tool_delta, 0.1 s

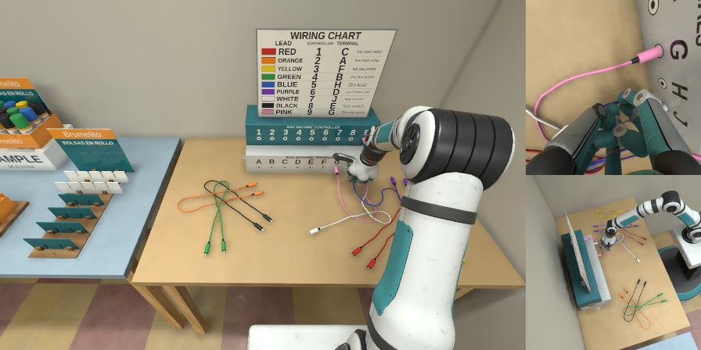R 348 675 633, 1 98 22, 96 -7 27, 16, tips 0 23 107, 19 -1 147, 13 13 147, 4 -6 127, 22 9 82. Base. Head 0 45. Camera 1557, 0 71 71, 100 0 0

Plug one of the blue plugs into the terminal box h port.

R503500501500500500507t500504493i498505498m501495498r506493489l498497512 B500500500
